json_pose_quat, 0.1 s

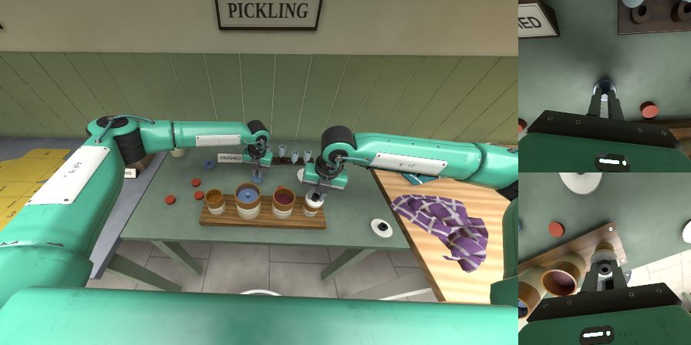R 456 -170 121, -1 0 -100, -23 -97 0, 25. L 616 26 35, -1 0 -100, -23 -97 0, 13. Base. Camera 135 2 588, 67 2 -75, 3 -100 0
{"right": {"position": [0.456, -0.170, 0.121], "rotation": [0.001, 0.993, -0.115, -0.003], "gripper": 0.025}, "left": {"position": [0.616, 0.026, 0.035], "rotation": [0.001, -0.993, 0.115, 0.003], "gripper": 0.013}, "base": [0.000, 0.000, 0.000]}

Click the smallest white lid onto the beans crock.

{"right": {"position": [0.455, -0.169, 0.130], "rotation": [0.002, 0.993, -0.115, 0.002], "gripper": 0.018}, "left": {"position": [0.608, 0.032, 0.074], "rotation": [0.001, -0.993, 0.115, 0.002], "gripper": 0.009}}
